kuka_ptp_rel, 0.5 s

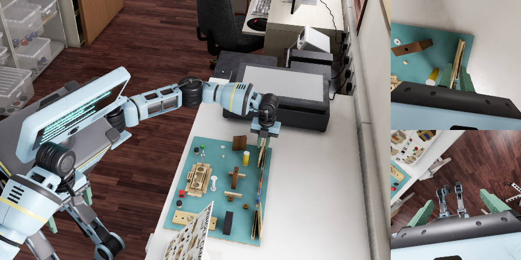R joints 140 31 -59 119 -55 115 -80, 340 -133 333, 0 0 -100, 0 -100 0, 110. L joints 125 74 -93 56 -89 88 -88, 482 692 82, 0 0 -100, 94 35 0, 19. Torso joints 301. Base. Camera 1047 -508 1257, -46 61 -65, 79 62 1

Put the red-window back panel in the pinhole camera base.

L: PTP_REL {A1 -0.73, A2 -0.03, A3 -0.09, A4 -0.04, A5 0.28, A6 -0.72, A7 -0.02}
L: GRIP(0.5)
